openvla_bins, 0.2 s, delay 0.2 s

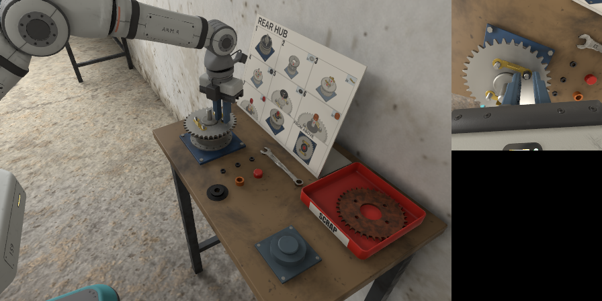R -9 -94 895, 4 76 65, 81 35 -46, 18. Base. Camera 605, -4 -76 -65

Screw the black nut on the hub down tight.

129 128 128 124 59 69 42 128 128 128
